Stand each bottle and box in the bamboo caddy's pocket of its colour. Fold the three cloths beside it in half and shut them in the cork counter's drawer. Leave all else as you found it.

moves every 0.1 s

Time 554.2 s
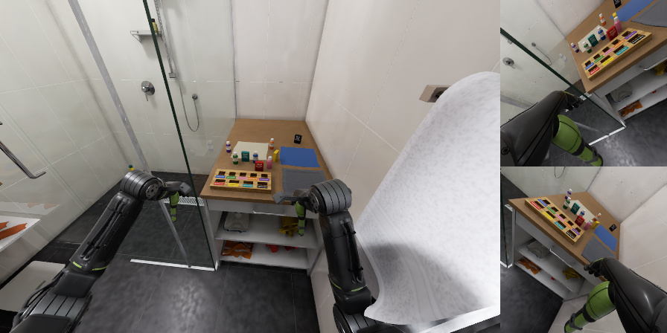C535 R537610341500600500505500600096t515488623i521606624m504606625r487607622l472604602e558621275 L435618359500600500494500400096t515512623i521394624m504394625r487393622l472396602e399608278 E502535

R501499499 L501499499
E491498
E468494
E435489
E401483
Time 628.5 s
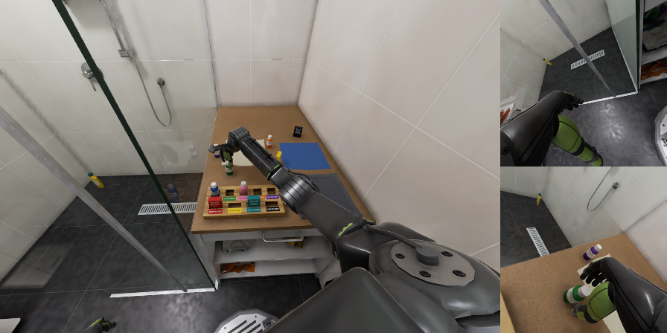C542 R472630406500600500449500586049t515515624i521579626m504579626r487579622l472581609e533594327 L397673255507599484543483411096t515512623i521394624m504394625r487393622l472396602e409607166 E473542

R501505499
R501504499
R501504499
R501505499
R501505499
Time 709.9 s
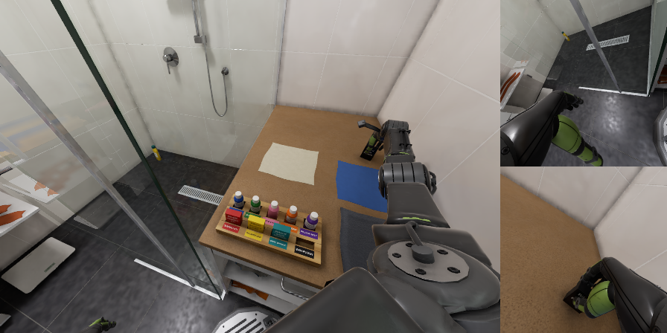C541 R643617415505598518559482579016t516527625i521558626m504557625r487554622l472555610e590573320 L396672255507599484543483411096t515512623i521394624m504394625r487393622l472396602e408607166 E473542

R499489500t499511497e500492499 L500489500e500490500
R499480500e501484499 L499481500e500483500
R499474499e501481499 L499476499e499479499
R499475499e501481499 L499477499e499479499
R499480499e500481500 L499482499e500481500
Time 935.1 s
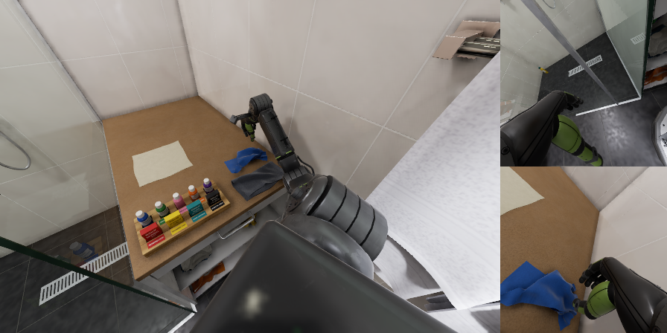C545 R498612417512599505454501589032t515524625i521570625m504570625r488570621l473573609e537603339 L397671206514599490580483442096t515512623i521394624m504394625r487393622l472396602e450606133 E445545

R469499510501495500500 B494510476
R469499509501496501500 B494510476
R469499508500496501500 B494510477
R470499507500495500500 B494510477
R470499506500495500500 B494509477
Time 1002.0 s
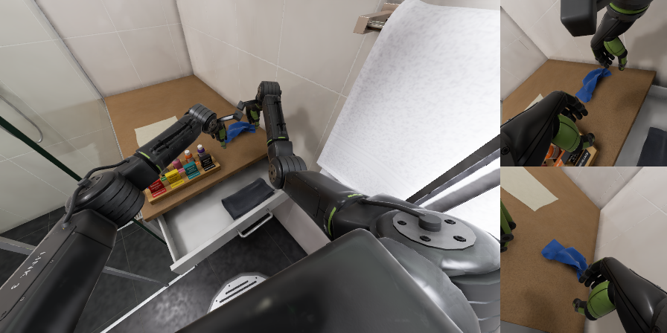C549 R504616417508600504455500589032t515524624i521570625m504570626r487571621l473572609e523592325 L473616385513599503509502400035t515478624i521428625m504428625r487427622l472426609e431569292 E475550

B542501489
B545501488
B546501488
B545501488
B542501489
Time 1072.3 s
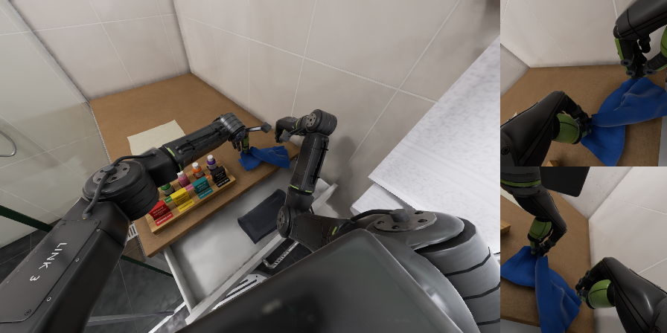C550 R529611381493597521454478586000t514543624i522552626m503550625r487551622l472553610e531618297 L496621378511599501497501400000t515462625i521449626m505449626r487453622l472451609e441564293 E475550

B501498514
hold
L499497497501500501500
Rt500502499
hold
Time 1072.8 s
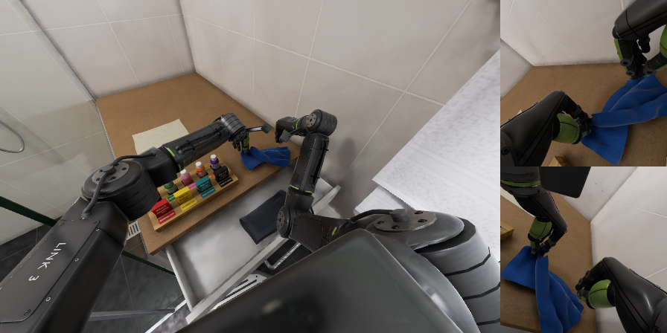C550 R529611381492597521454478586000t514543624i522552626m503550625r487551622l472553610e530618298 L496621378510599502496502400000t515462625i521449626m505449626r487453622l472451609e441564293 E475550

Rt500503499
L500499499
hold
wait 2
R501501496500501500500t500500499i500501500m500502500r500503500l499503500
R503503492499502500500t500488501i500512502m500511501r500509501l497511501e509505494
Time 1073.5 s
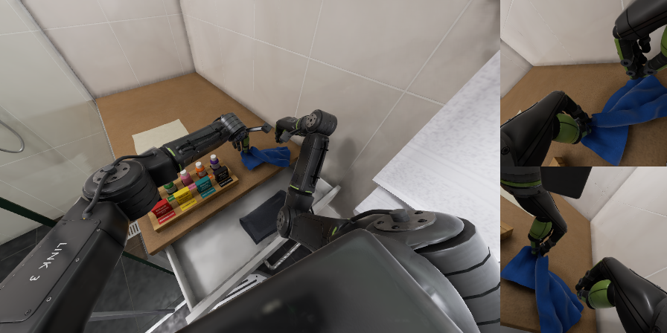C550 R530612381493597521455478586000t514543623i522552626m503550625r487552622l472553610e530619297 L496621378510599502496502400000t515462625i521449626m505449626r487453622l472451609e441564293 E475550

R504505489498502500500t500475501i501524501m499521501r500525501l499524501e516508491
R505507486498503500500t500472500i500526500m501522500r500527500l501524500e519509489
R505508485498503500500i499517499m501514499r500519499l502517499e520509487
R505508486497503500500i499508498m501511499l502508498e520507487
R505507486497503500500t501497500e520506488
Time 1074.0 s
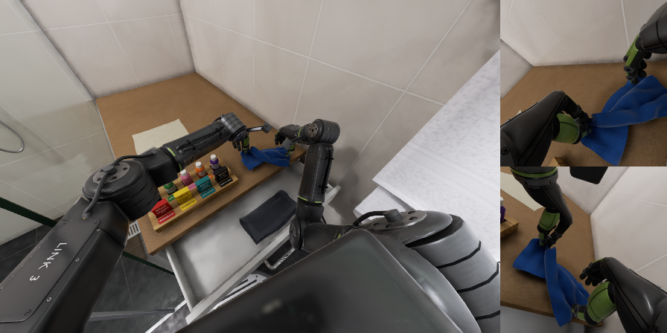C550 R532616374494598517460482590049t514514624i522580626m504576625r487581622l472581610e540623291 L496621378510599502496502400000t515462625i521449626m505449626r487453622l472451609e441564293 E475550

R505507486498503500500i499501499e520506488
R504506488498502500500t501500501i499500500e517505490
R503504492499501500500e512502494
R501501496e506501497
Re502500500
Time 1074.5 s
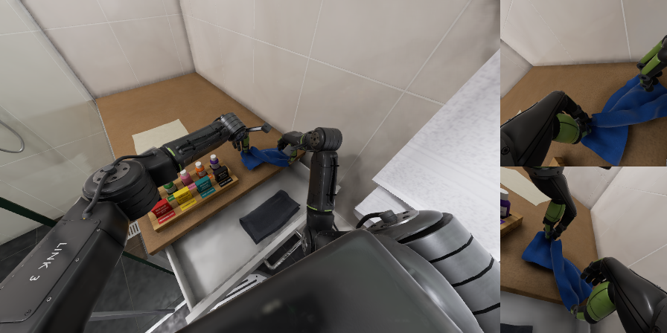C550 R534619369494599515463484591052t515513624i521580625m504580625r487581622l473583609e547625286 L496621378510599502496502400000t515462625i521449626m505449626r487453622l472451609e441564293 E475550

R499498499
hold
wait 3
R499502498499504500500e501500497
R498506497498508499500e502501494
R496509496498512499500e503503491
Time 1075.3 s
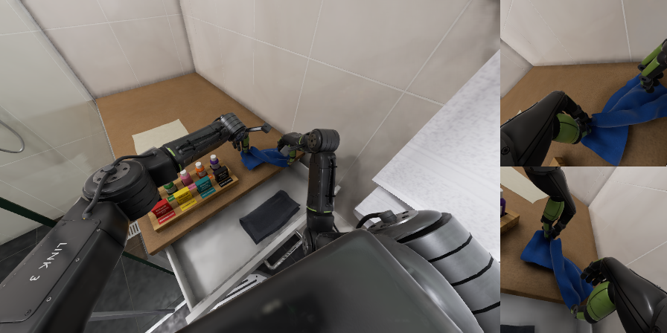C550 R534621369495599514468486594052t515513624i521580625m504580625r487581622l473583609e547626284 L496621378510599502496502400000t515462625i521449626m505449626r487453622l472451609e441564293 E475550

R496512496498514499500e505503490
R497514497497513499500e508502493
R498514498497510499500e511501496
R499514499497508499500e512500498
R500514500496507500500e512498500
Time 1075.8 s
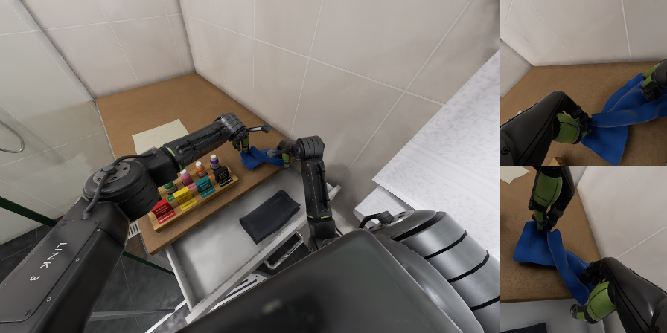C550 R533629368499600509489491599052t515513624i521580625m504580625r487581622l473583609e552627281 L496621378510599502496502400000t515462625i521449626m505449626r487453622l472451609e441564293 E475550

R500511500497506500500e511498501
R499507499498504500500e508499501
R499503498
hold
hold
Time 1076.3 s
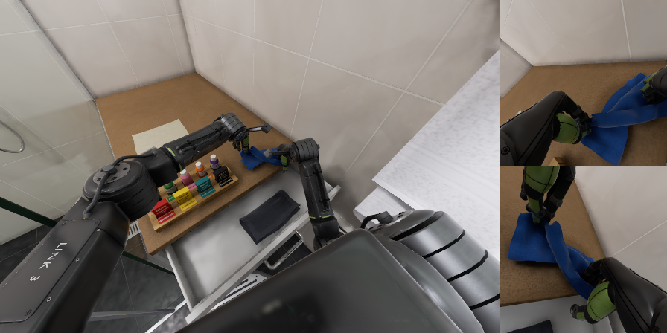C550 R533633368500600505495495600052t515513624i521580625m504580625r487581622l473583609e555626281 L496621378510599502496502400000t515462625i521449626m505449626r487453622l472451609e441564293 E475550

hold
Rt500505500i500495500m500495500r500495500l500494500
hold
Rt500505500i500495500m500495500r500495500l500494500
Rt500504500i500495500m500495500r500495500l499494500
Rt500504500i500495500m500495500r500495500l499494500
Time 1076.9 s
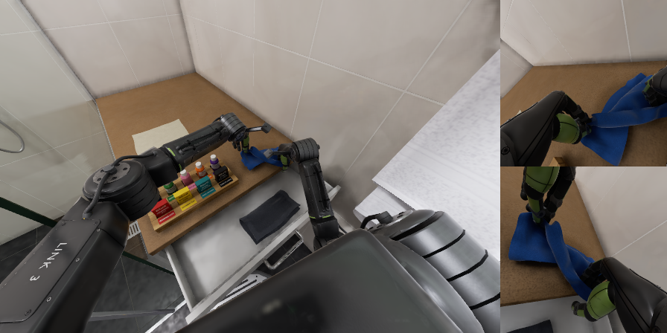C550 R533633368500600505495495600039t515519625i521573625m504573625r487574622l472573609e555626281 L496621378510599502496502400000t515462625i521449626m505449626r487453622l472451609e441564293 E475550

Rt500504500i500495500m500495500r500494500l500495500
Rt500505500i500495500m500495500r500494500l500495500
Rt500505500i500495500m500495500r500494500l500495500
Rt500505500i500495500m500495500r500494500l500495500
Rt500505500i500495500m500495500r500494500l500495500
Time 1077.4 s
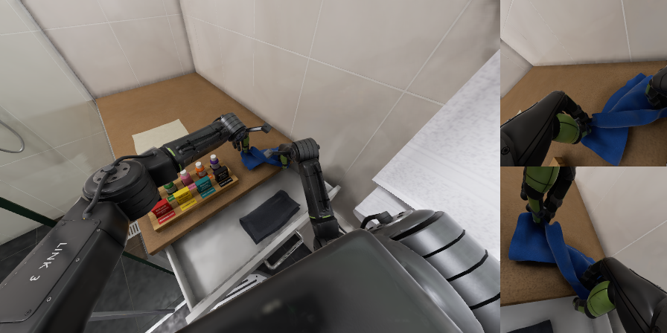C550 R533633368500600505495495600024t515526625i521565625m504565625r487564622l472566609e555626281 L496621378510599502496502400000t515462625i521449626m505449626r487453622l472451609e441564293 E475550

Rt500505500i500495500m500495500r500494500l500495500
Rt500505500i500495500m500495500r500494500l500495500
Rt500505500i500494500m500495500r500494500l500495500
Rt500505500i500494500m500495500r500494500l500495500
Rt500506500i500494500m500495500r500494500l500495500
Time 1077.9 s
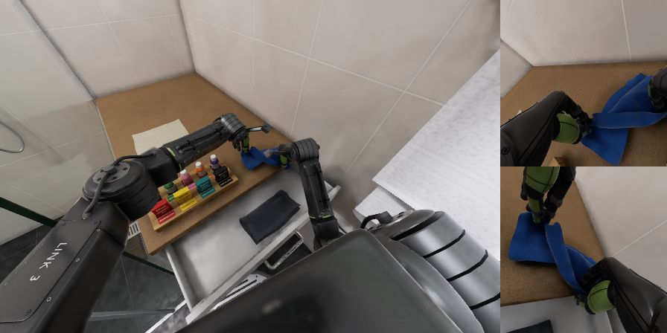C550 R533633368499600505495495600008t515534625i521557626m504557625r487555622l472557609e555626281 L496621378510599502496502400000t515462625i521449626m505449626r487453622l472451609e441564293 E475550

Rt500506500i500494500m500495500r500494500l500495500
Rt500506500i500494500m500495500r500494499l500495500
Rt500506500i500493499m500495500r500495499l500495500
Rt500507499i500494498m500494499l500495500
Ri500496499m500496499
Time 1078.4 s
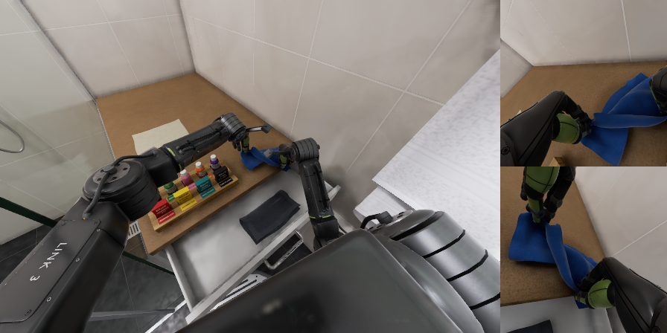C550 R533633368499600505495495600000t515536626i521550625m504551626r487547621l472550609e555626281 L496621378510599502496502400000t515462625i521449626m505449626r487453622l472451609e441564293 E475550

R500499499t501519493i499491496m500495497
Rt503532486i498484493m501492495
Rt504539480i497479490m501489494
hold
hold
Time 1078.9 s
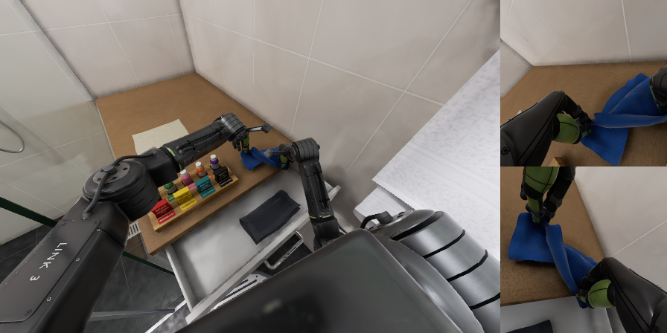C550 R533633368499600505495495600000t516541625i522552626m503549625r487547621l472549609e555626281 L496621378510599502496502400000t515462625i521449626m505449626r487453622l472451609e441564293 E475550

Rt504535482
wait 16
R500496499501498500500
R500492498501496500500
R501489498502495500500
R501487498503493500500
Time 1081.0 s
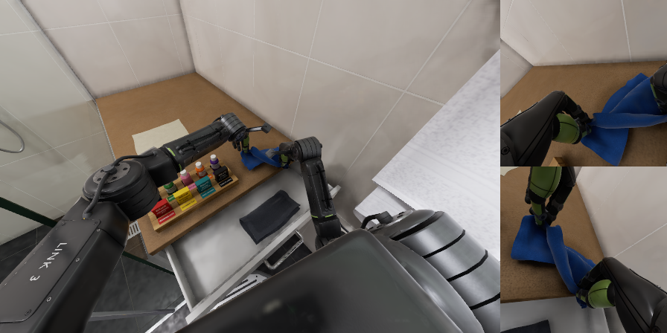C550 R533630368499600507490493599000t516541625i522552626m503549625r487547621l472549609e557626281 L496621378510599502496502400000t515462625i521449626m505449626r487453622l472451609e441564293 E475550

R501487498502492500500
R501487498502492500500
R501489498502494500500
R501493498501496501500
R500496499
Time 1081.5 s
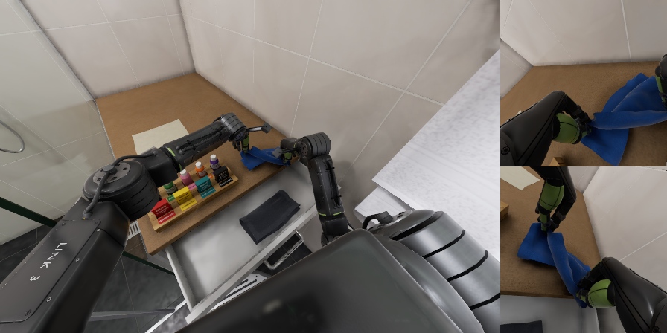C550 R534625368498599510478490597000t515542625i522552626m503549625r487547621l472549609e561625283 L496621378510599502496502400000t515462625i521449626m505449626r487453622l472451609e441564293 E475550

hold
hold
hold
R500496498 L499496498
R500489498e501491500 L500490498e502492500
R499481499e501482500 L500481499e503483500
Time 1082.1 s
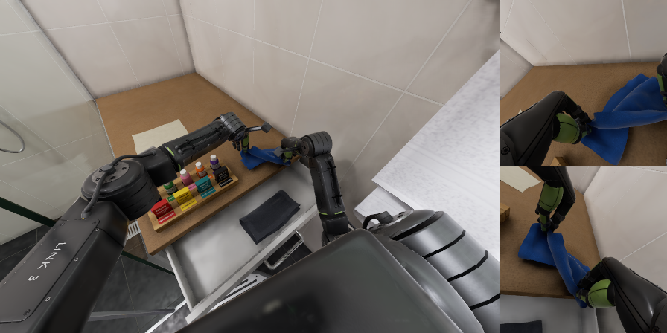C550 R534624368498600510477490597000t515542625i522552626m503549625r487547621l472549609e561623283 L496620378510599502496502400000t515462625i521449626m505449626r487453622l472451609e440563293 E475550

R499475499e500478501 L500475499e502477500
R499474499e500478502 L499474498e501477500
R500474499e500478502 L499474498e501478500
R500479499e500479499 L499478498e503480500
R499487498e500483495 L499487498e504485500
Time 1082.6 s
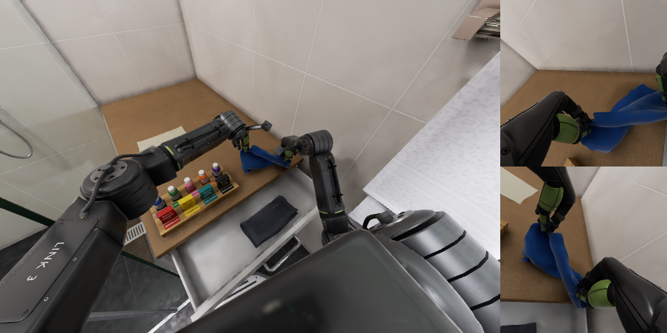C550 R534623368498599510477490597000t515542625i522552626m503549625r487547621l472549609e561624283 L496619378510599502496502400000t515462625i521449626m505449626r487453622l472451609e440563293 E475550

R499495498
L500499498
hold
R500497499501500500500
hold
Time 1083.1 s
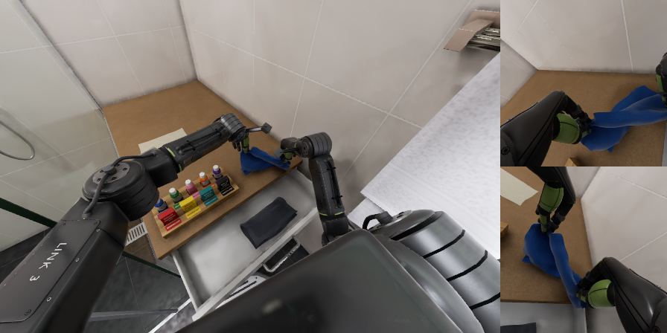C550 R534625368497599510477490597000t515542625i522552626m503549625r487547621l472549609e561625282 L496621378510599502496502400000t515462625i521449626m505449626r487453622l472451609e441564293 E475550

R500497499 L499496499
R500490499501499499500 L500491498501500500500
R500482500502498499500 L501485497
R499474500503497500500 L500478497502500500500
R499470500504497500500 L499474497
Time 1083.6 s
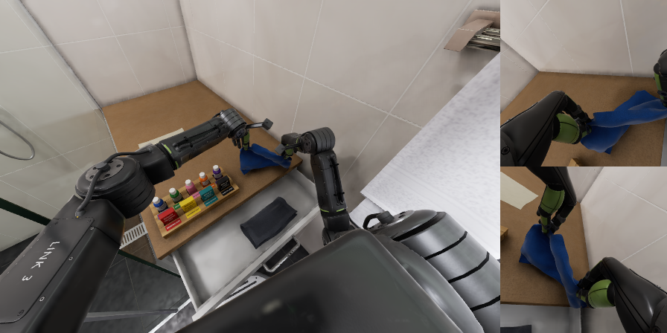C550 R534618368498599513475487596000t515542625i522552626m503549625r487547621l472549609e562623286 L496615377510599503496504400000t515462625i521449626m505449626r487453622l472451609e439561293 E475550

R500475500503498500500 L500478497502500499500
R500483500502498500500 L500485497
R500491500 L500492498
hold
hold
